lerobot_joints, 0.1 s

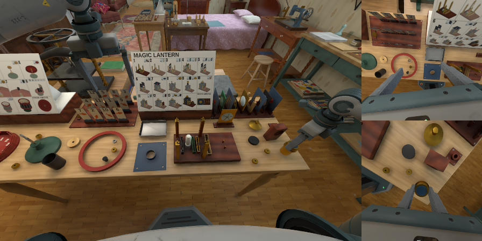R joints 73 93 -84 121 -95 80 5, 393 -540 79, 0 0 -100, 40 -92 0, 45. L joints 105 41 -85 102 -76 101 -107, 583 217 309, 0 0 -100, 18 -98 0, 128. Torso joints 692. Base. Camera 132 -8 605, 65 -5 -76, -8 -100 0
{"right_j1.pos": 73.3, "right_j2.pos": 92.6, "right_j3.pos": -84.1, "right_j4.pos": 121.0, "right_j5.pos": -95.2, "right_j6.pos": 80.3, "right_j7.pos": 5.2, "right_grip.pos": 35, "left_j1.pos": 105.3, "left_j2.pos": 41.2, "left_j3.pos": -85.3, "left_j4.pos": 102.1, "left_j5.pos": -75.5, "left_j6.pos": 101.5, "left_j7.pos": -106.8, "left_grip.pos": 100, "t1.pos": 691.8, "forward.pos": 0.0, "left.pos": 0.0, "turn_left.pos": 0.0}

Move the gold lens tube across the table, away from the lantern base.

{"right_j1.pos": 73.1, "right_j2.pos": 92.5, "right_j3.pos": -84.3, "right_j4.pos": 120.9, "right_j5.pos": -95.5, "right_j6.pos": 79.9, "right_j7.pos": 5.3, "right_grip.pos": 27, "left_j1.pos": 105.3, "left_j2.pos": 41.2, "left_j3.pos": -85.3, "left_j4.pos": 102.1, "left_j5.pos": -75.5, "left_j6.pos": 101.5, "left_j7.pos": -106.8, "left_grip.pos": 100, "t1.pos": 691.8, "forward.pos": 0.1, "left.pos": 0.0, "turn_left.pos": 0.0}
